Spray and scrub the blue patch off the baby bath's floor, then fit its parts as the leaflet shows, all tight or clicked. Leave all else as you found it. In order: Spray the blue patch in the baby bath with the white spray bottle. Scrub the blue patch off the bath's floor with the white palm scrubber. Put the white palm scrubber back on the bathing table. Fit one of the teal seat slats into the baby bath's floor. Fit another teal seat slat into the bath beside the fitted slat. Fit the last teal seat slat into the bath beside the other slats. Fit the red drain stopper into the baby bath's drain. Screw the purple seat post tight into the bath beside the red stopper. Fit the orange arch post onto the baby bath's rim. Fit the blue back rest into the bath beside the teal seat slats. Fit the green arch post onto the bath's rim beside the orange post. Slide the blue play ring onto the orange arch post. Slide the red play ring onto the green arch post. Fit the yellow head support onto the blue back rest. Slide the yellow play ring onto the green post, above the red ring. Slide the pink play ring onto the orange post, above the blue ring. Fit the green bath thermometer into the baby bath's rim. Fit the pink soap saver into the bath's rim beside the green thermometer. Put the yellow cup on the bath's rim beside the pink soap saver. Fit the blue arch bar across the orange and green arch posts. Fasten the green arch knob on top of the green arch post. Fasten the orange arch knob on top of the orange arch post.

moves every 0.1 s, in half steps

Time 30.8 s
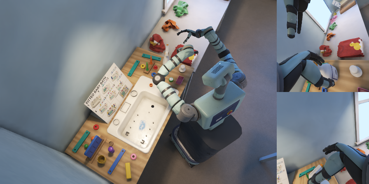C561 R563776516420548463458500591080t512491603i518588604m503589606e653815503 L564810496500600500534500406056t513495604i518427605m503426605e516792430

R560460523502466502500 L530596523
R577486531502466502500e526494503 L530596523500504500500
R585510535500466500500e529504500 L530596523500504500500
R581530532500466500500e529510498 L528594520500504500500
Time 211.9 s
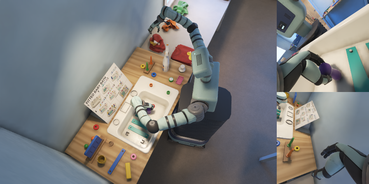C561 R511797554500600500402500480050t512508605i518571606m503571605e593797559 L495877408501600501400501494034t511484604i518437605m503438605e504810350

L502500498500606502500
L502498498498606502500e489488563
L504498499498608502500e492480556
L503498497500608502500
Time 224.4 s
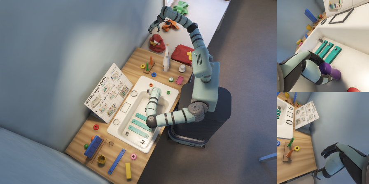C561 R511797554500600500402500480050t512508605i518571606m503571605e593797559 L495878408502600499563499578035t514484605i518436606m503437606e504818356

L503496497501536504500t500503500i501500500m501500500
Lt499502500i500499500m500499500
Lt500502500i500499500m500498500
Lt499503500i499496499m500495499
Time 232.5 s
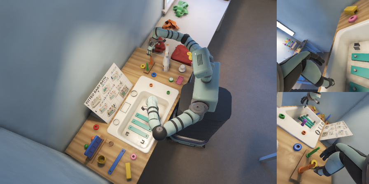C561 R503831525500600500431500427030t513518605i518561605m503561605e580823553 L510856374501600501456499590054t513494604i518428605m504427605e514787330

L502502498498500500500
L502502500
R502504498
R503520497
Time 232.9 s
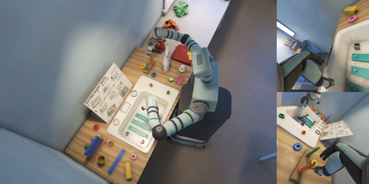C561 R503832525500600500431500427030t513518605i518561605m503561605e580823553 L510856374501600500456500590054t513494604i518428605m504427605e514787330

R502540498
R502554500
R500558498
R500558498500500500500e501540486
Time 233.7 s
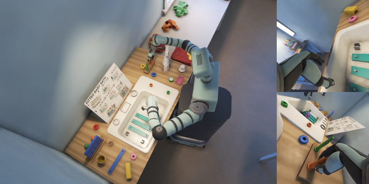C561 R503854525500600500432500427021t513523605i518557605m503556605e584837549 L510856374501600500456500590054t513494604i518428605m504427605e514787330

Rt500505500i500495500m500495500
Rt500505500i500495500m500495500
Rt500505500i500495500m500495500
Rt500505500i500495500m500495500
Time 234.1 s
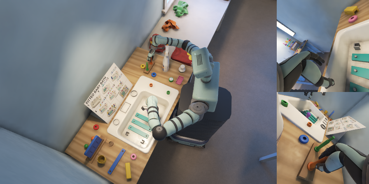C561 R502854525500600500432500427012t513527605i518552605m503551605e584838549 L510856374501600500456500590054t513494604i518428605m504427605e514787330

Rt500501500i500499500m500495500
Rt500504498i500498499m500499499
Rt501508497i500496498m501499499
Rt501511496i500495498
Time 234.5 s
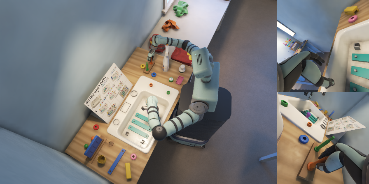C561 R502854525500600500432500427009t513528604i518551605m503550605e584838549 L510856374501600500456500590054t513494604i518428605m504427605e514787330

Rm500498499
Rt500508498
Rm500497498
R502498498i499494498 L502500498
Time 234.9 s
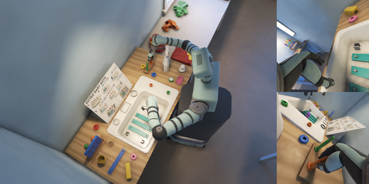C561 R502854525500600500432500427009t513529604i518551605m503550605e584838549 L510856374501600500456500590054t513494604i518428605m504427605e514787330

R502486498 L500492498
R502472498 L500484498
R502466500 L502490498
R502462498 L502498498
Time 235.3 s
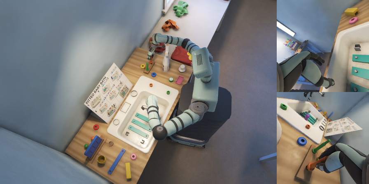C561 R503848525500600500431500427009t513529604i517551605m503550605e583834550 L510854374501600500456500590054t513494604i518428605m504427605e515785330

R502454498500502500500
R500440498500506500500e484464509
R500422498500512500500e483452511
R500406498500520500500e487436514
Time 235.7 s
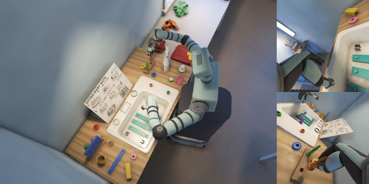C561 R502833525500600500426500432009t513529604i517551605m503550605e581826553 L510853374501600500456500590054t513494604i518428605m504427605e515785330

R503400497500524500500e487432512
R503400497500526500500
R497402493500528500500
R494410489500526500500
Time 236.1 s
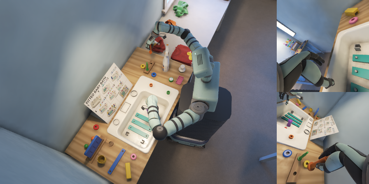C561 R502810524500600500414501449009t513529604i517551605m503550605e579809555 L510854374501600500456500590054t513494604i518428605m504427605e515785330

R487448477500522502500
R478484467500518502500
R484500478500510500500
hold
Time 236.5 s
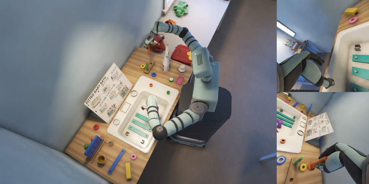C561 R498806519501600500409501459009t513529604i517551605m503550605e574803554 L510854374501600500456500590054t513494604i518428605m504427605e515785330

hold
R504500499500500502500
hold
R502502498
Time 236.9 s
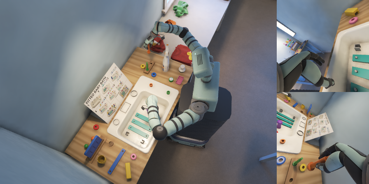C561 R498806519500600500409500459009t513529604i517551605m503550605e574804554 L510853374501600500456500590054t513494604i518428605m504427605e515785330

B500506497
B499517492
B499528486
B499538481
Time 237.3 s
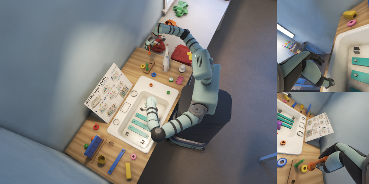C561 R500806515500600500408500461009t513529604i517551605m503550605e576804548 L507853369501600500459500591054t513494604i518428605m504427605e511785325

B499548476
B500555472
B500560470
B499562469
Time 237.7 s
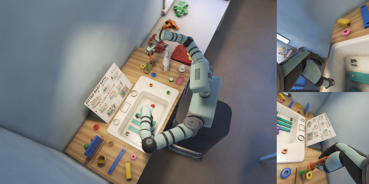C561 R502806501500600500405500468009t513529604i517551605m503550605e581804527 L498854355501600500466500594054t513494604i518428605m504427605e498785311

B499563468
B500562469
B500559471
B499553474
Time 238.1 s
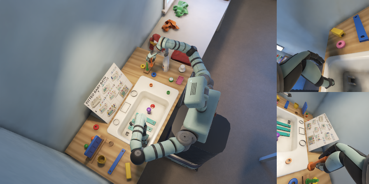C561 R503806481500600500402500479009t513529604i517551605m503550605e585804502 L484854337501600501476500597054t513494604i518428605m504427605e481785295

B499545477
B499535482
B499525487
B500514493
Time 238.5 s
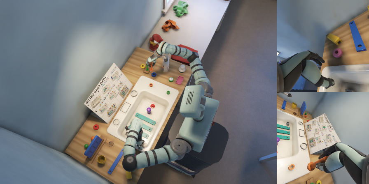C561 R503806472500600500401500484009t513529604i517551605m503550605e586804487 L477854329501600501481500598054t513494604i518428605m504427605e470785287

hold
hold
hold
hold
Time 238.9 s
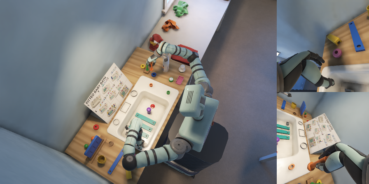C561 R503806474500600500401500484009t513529604i517551605m503550605e586804487 L477853330501600500481500598054t513494604i518428605m504427605e470785286

hold
hold
hold
hold
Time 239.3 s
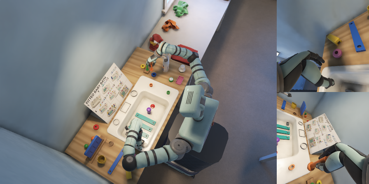C561 R503806473500600500401500484009t513529604i517551605m503550605e586804487 L476854330501600500481500598054t513494604i518428605m504427605e470785286

hold
hold
R499522494500506500500 L502492498
R496548491500514500500 L502484498
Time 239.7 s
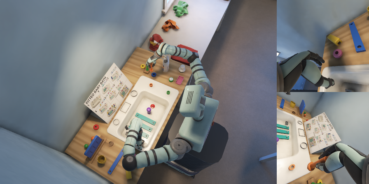C561 R503809472500600500401500487009t513529604i517551605m503550605e586805487 L477852330501600500481500598054t513494604i518428605m504427605e470785286

R492568490500518500500 L502490498
R490580490500522500500 L500498498
R488588489500524500500e501548494
R488588487500526500500e497550493
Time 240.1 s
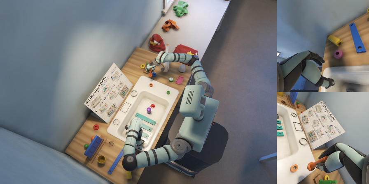C561 R500827471500600500400500505009t513529604i517551605m503550605e588813486 L476851330501600500481500598054t513494604i518428605m504427605e470783286

R488586487502526500500 L502502498
R490582490502522500500
R492566490500518502500
R495550493500514502500
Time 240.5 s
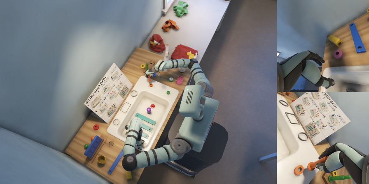C561 R498842469500600500402500520009t513529604i517551605m503550605e588823484 L476851330501600500481500598054t513494604i518428605m504427605e470783286

R499526496
R501508496500502500500
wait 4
R502500500
hold
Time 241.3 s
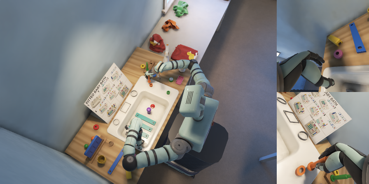C561 R497846468500600500403500523009t513529604i517551605m503550605e588824484 L477851330501600500481500598054t513494604i518428605m504427605e470784286

R502500500m500498500
hold
hold
hold
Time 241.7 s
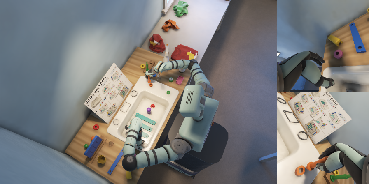C561 R497845468500600500403500523009t513529604i517551605m503550605e588824484 L477851330501600500481500598054t513494604i518428605m504427605e470784286

hold
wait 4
R505502495
R508502491
R508502490502500500500
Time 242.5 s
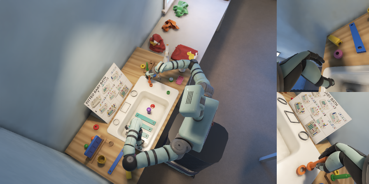C561 R498846467499600500403499523009t513529604i517551605m503550605e589824484 L477851330501600500481500598054t513494604i518428605m504427605e470784286

R508502490
R508502490
R508502491
R508502491502500500500
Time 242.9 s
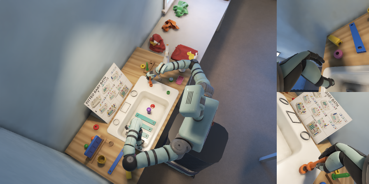C561 R500846466499600501403499523009t513529604i517551605m503550605e590824484 L477851330501600500481500598054t513494604i518428605m504427605e470784286

R510500490
R510500490
R508502491
R503504495
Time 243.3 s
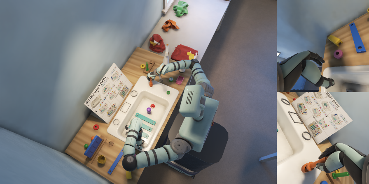C561 R501846464499600502403499523009t513529604i517551605m503550605e591824484 L477851330501600500481500598054t513494604i518428605m504427605e470784286

R502506498
R502506498
R502506498
R500506498
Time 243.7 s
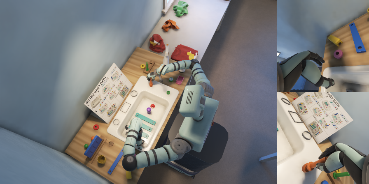C561 R501847464499600502403499523009t513529604i517551605m503550605e591825484 L477851330501600500481500598054t513494604i518428605m504427605e470784286

R500506498
R502508498
R502508498
R502508498
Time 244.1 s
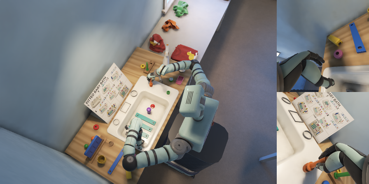C561 R501849464499600501403499523009t513529604i517551605m503550605e591825484 L477851330501600500481500598054t513494604i518428605m504427605e470784286

R502508498
R502508498e497512495
R502508498i500495499m500497499
hold
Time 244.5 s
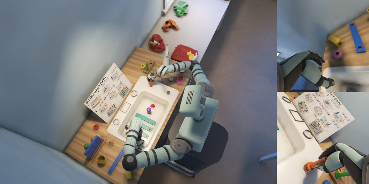C561 R501850464499600501403499523009t513529604i518551605m503550605e591827483 L477851330501600500481500598054t513494604i518428605m504427605e470783286

hold
hold
R500506500
R500516500
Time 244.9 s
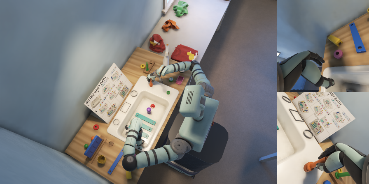C561 R501851464499600501403499523009t513529604i518551605m503550605e591828483 L477851330501600500481500598054t513494604i518428605m504427605e470783286

R502524498
R502528498
R502528500
R502524500
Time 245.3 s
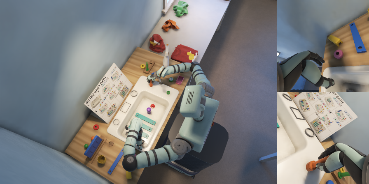C561 R501855464499600501403499523008t513529604i518550605m503550605e592830482 L477851329501600500481500598054t513494604i518428605m504427605e470784286

R502522500
R502522500
R502524500
R502526502
